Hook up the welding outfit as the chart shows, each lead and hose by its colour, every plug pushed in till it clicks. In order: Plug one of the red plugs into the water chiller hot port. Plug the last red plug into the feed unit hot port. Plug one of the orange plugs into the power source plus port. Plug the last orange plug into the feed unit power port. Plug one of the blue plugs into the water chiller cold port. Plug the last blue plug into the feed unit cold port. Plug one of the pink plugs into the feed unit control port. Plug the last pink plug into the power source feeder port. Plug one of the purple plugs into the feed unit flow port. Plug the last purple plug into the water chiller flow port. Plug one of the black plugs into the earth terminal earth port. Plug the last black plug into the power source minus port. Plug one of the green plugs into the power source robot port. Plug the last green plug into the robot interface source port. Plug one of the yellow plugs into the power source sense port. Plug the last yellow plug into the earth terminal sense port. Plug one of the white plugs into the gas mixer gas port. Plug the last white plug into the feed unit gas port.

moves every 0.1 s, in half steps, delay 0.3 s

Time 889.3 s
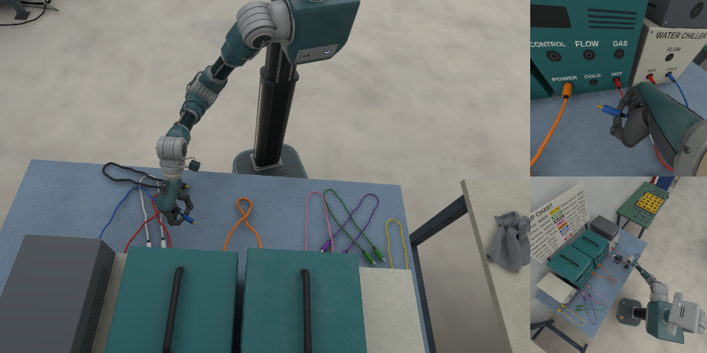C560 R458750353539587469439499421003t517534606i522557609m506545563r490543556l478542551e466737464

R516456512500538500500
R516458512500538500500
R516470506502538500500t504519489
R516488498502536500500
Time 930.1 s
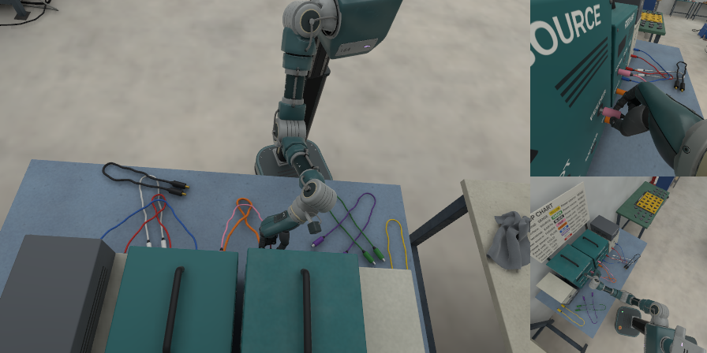C560 R523741322498586449400500505003t517535624i521561626m506545562r490543556l478542550e539731422

R504496492
R504496492
R504498490
R504498486
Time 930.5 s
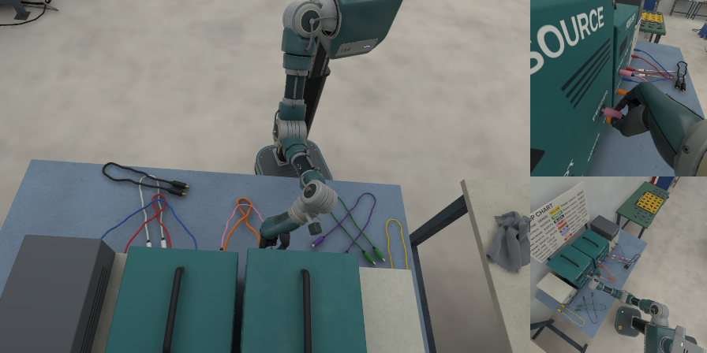C560 R524741321498586449400501506003t515535624i515561625m506545562r490543556l478542550e539731421

R504498484
R504498484
R506500484t509528488i506472487
hold
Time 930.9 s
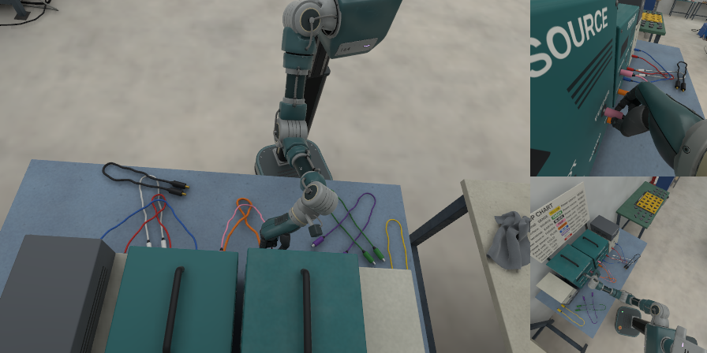C560 R524741320497586449400501506003t514535624i515561625m506545562r490543556l478542550e540730420

R506498490
hold
hold
R502498500
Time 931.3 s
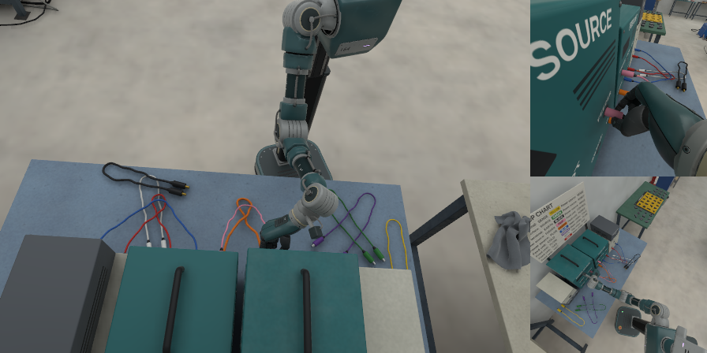C560 R524741319497586449400501506003t514536624i515562625m506545562r490543556l478542550e540729419

R500498508t507521492i504478491
R500498508t502507498i501492498
Rt499500500i500501500
Rt499499500i500501500
Rt499498500i500501500
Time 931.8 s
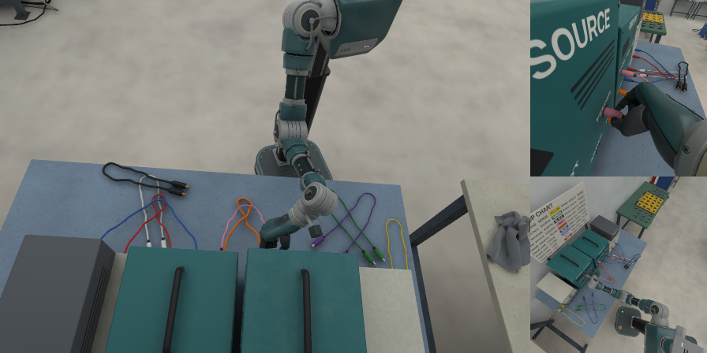C560 R524741320498586449400500505004t515535624i515562625m506545562r490543556l478542550e540730420

Ri500501500
Rt500493500i500505500m500500502r500499501l500499501
Rt501491500i500507499r500499502l501497503
Ri500505500m500499507r500498506l500499504
Ri500501500m500500506r500499504l501498504
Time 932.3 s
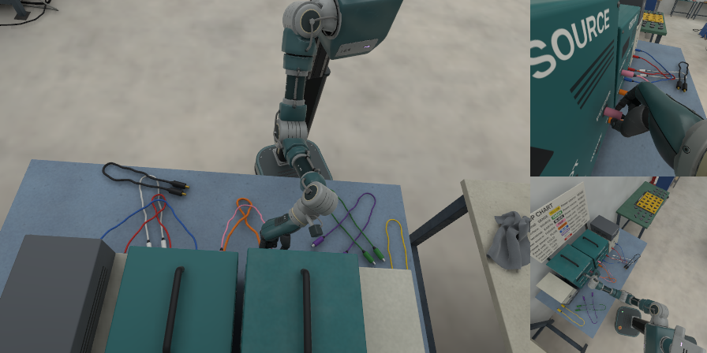C560 R524741320498586449400501505008t514532624i515565626m506545562r490543556l478542550e539730420

R500496504m500500506l501499505
R502484510m500500502r500498503e490498498
R502472520m500500502r500498503l500501503
R502462530m500500502r500499503l500500502
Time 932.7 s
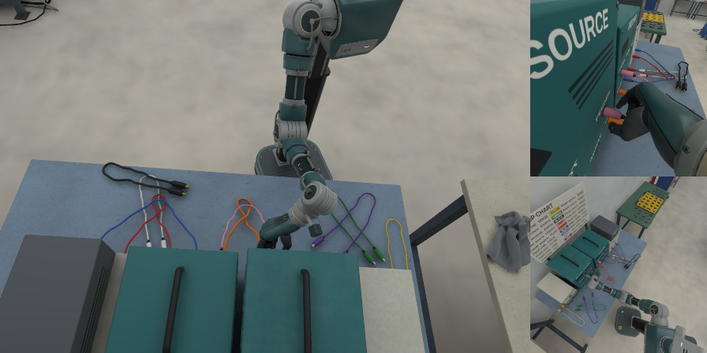C560 R524741320498586449400501505019t515524624i515571625m507545569r490541561l478539555e539730421

R504458542
R506462558m500500502r500501501
R506470574r500501501
R505478588500498500500m500499501r500501501
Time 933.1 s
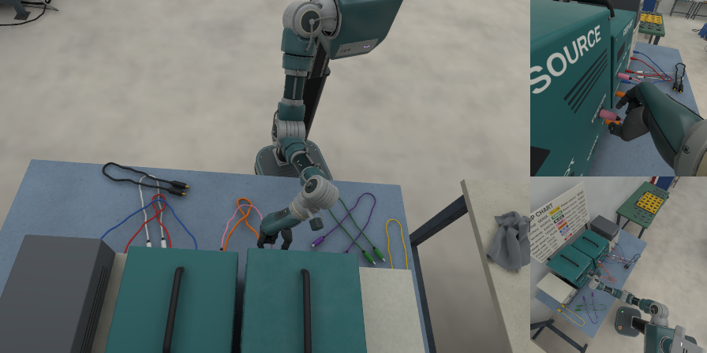C560 R524735324498586448400501505019t515524624i515570625m507544572r490539564l478539559e538732422

R505484594m500499501
R503488588502498502500r500500501e484526548
R504490570e484518536
R502494540
